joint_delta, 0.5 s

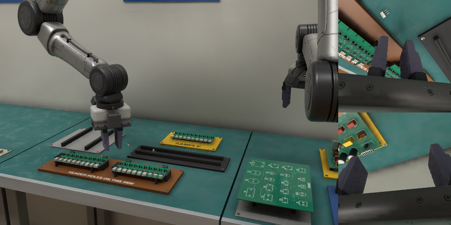R joints -31 4 -3 138 -1 -99 20, 215 -239 953, 13 -4 -99, 26 97 0, 94. L joints 26 53 -125 126 -3 -69 -28, 28 242 850, 0 0 -100, 65 -76 0, 22. Torso joints 540. Base. Camera -724 -172 1186, 91 31 -28, 32 -95 0

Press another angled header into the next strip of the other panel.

R500500500501500498500500 L531538500459523583075500 T499
